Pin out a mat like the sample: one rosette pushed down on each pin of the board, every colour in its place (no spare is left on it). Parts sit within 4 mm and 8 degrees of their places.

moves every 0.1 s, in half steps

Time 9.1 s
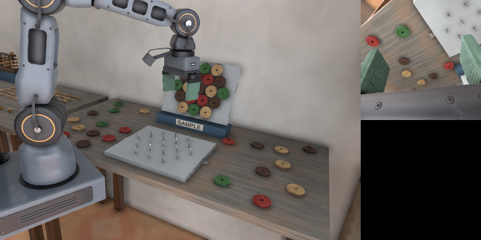C522 R501557444500600500436500577094e421495423

hold
R500496500
R500482500e500482500
R500466500e500464500
R500454500e500456500
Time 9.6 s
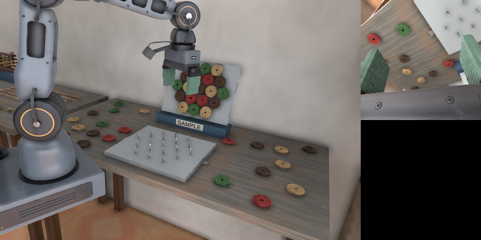C522 R501552444500600500436500577094e420492423

R500448500e498458499
R500452500e500460500
R500458500e500460500
R500460500e500460500
R500462500e500460500
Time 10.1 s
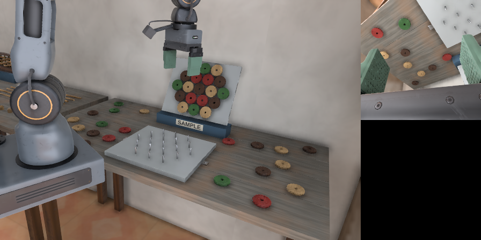C522 R501539444500600500436500577094e420480423

R500466500e502460501
R500478500e502464501
hold
hold
hold
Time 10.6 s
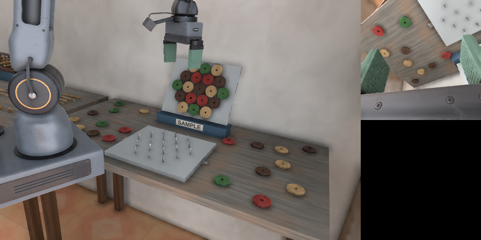C522 R501536444500600500436500577094e421473423

hold
hold
R519524501500496500474
R537550499500492500500
R552570499500490500500
R557582498500488500500
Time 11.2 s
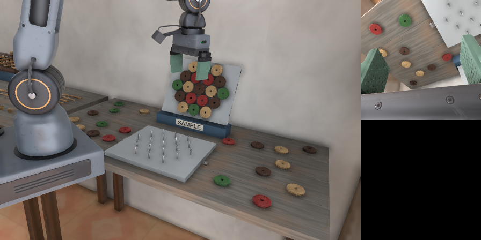C522 R508545444499600500432499573091e429475425

R559588499500488500500
R556590500501488498500
R553592500499488497500
R552594499498488499500
R549596500500486500500
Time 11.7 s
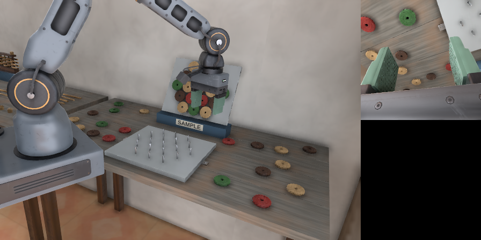C522 R523570444499600500424499565068e450483429

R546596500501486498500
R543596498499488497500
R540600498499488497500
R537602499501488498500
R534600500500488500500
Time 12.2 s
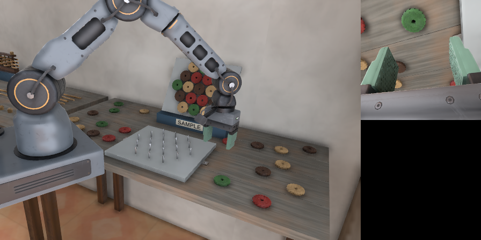C522 R535598444500600500417500555068e468498431

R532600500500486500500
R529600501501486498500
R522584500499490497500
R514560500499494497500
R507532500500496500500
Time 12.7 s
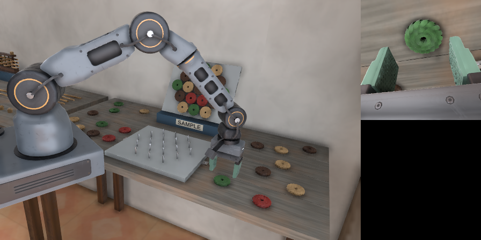C522 R542621444500600500411500546068e480515433

R501510498500498500500
hold
R500498500
hold
R514500500
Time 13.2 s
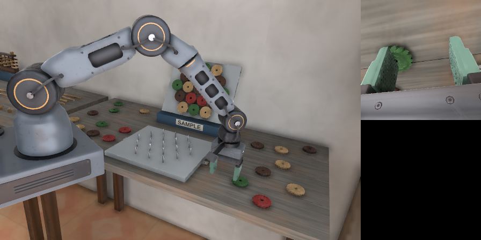C522 R542623444500600500411500545068e481516433

R538500502
R555500502
R560500501
R546500500
R520500502
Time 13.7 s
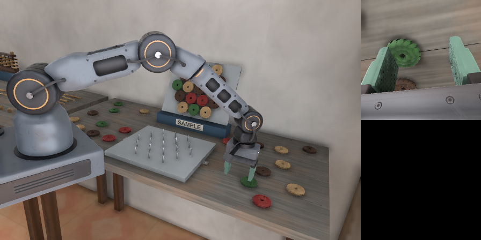C522 R555623445500600500411500545068e485527433

hold
hold
R500500500
R516506499
R544516499
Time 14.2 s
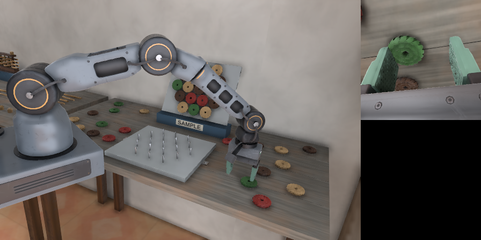C522 R557623445500600500411500545068e486529433

R547524499
R523526499
R504524501
R500520500
R500514500
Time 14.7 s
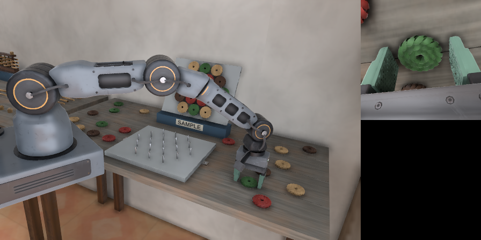C522 R563630445500600500411500545068e489541432

R500506500
hold
hold
hold
R500500500500500500460
R500500500500500500460
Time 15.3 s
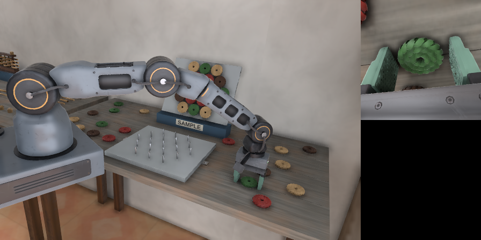C522 R563630445500600500411500545068e489542432

R500500500500500500460
R500500500500500500460
R500500500500500500460
R500500500500500500490
R500488500500500500490
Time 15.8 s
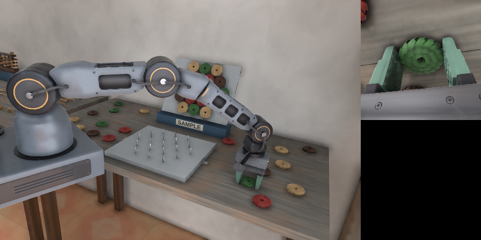C522 R563630445500600500411500545053e489542432

R500468500500500500490
R490446508
R471428524
R454432541
R438452554
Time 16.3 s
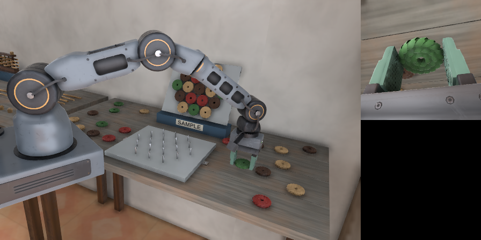C522 R555615451501600500411501545053e484525435

R428474562
R423490566
R422498567
R423500566
R423500566
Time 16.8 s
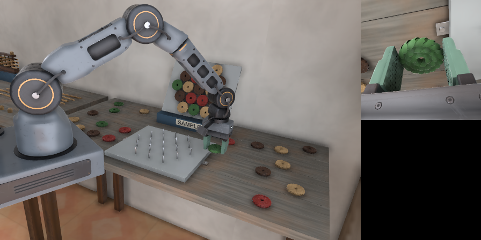C522 R534613469500600500411500545053e474510444

R424502567
R432504560
R446508546
R466508528
R486506513
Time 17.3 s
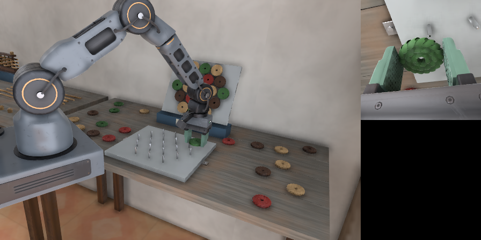C522 R519614481500600500411500545053e467505452

hold
hold
hold
R484508491
R469516486
R477514491
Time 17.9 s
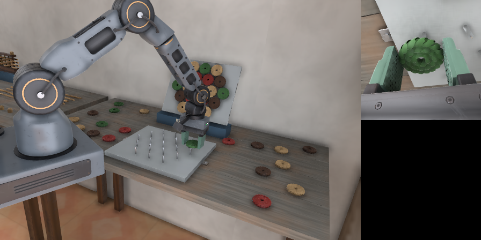C522 R516616480500600500411500545053e466504452

R492512497
R500516500
R501516498
R500516500
R500516500
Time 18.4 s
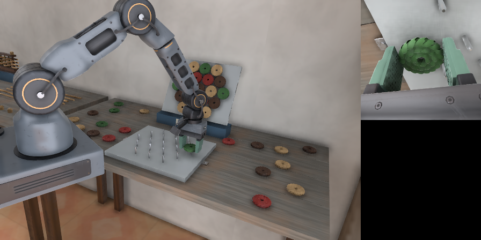C522 R515620480500600500411500545053e468506452

R498514499
R498512499
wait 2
R500506500499500502510
R500502500499500502509
R500500500
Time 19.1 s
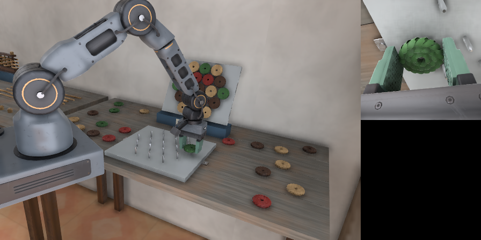C522 R515620480500600500411500545053e468506452

hold
hold
R500496500
R500482500
R500470500
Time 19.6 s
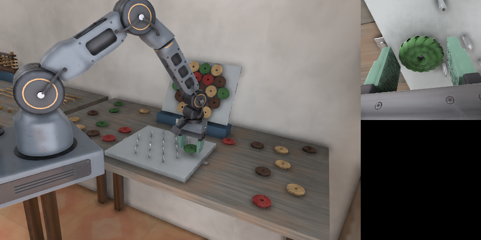C522 R515619480500600500411500545062e467505452

R500478500
hold
hold
R500500500500500500476
R500500500
hold
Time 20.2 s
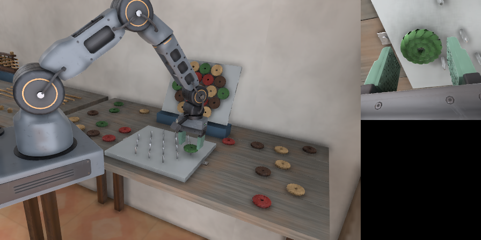C522 R515616480500600500411500545062e466504451

hold
hold
hold
R500504500
R500516500
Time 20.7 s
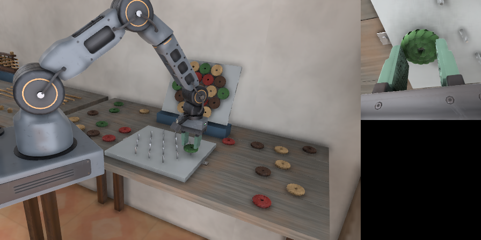C522 R515616480500600500411500545038e466504452

R498528499
R498534499
R498540499
R498538499
R498528499
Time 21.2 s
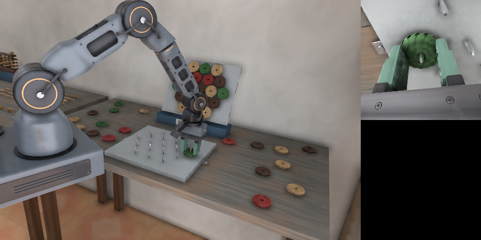C522 R515623480500600500411500545038e469508453

R498524499
R498522499
R498528499
R498532499
hold
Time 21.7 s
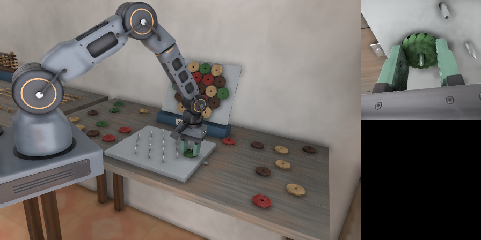C522 R515624480500600500411500545038e469509453

hold
R498496499500500500530
R492460502
R465442515499502497500
R433448527499504497500
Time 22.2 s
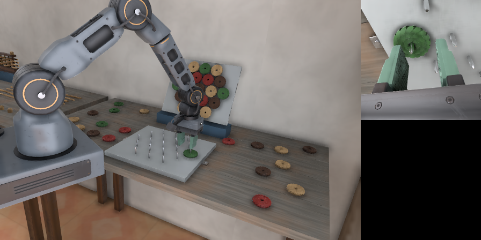C522 R509615482500600500411500546040e465503452

R416470537500504500500
R411486538500504500500
R408496538500504500500
R405500539502504501500
R405500539501504503500
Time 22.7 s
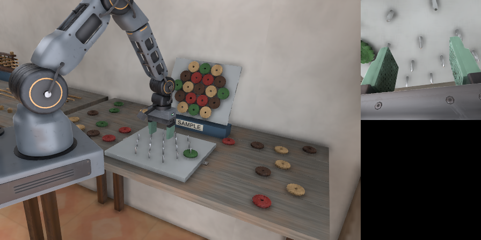C522 R484613492501600500413500550068e451494457

R408500538499504502500
R408500538500504500500
R405500539502504501500
R407500540502504501500
R407502540
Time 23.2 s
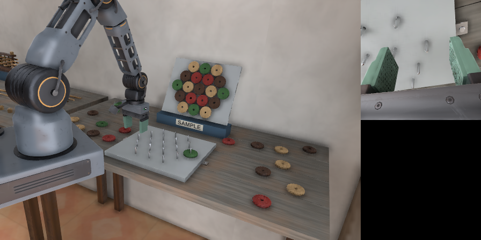C522 R458613502501600500415501553068e438491464

R407502540501504503500
R408506538
R413524535500504500500
R421542533500504500500
R447550524
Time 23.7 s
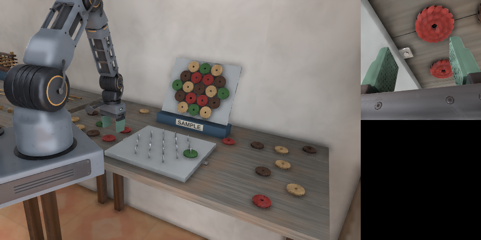C522 R434619512501600499417501556068e426494472

R472548512502502501500
R489530505
hold
hold
hold
hold
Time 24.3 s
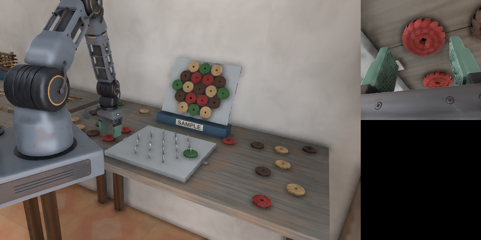C522 R432624513500600500418500557068e425498477

R492504494
R484508491
R487516494
R495524497
R500524500
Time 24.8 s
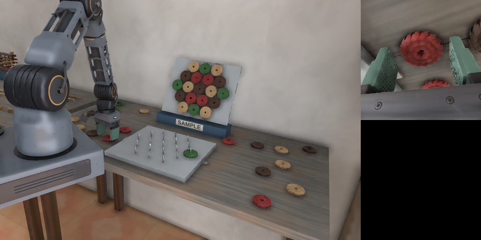C522 R430628511500600500418500557068e424500479

R500518500
R500510500
hold
hold
hold
R500498500500500500460
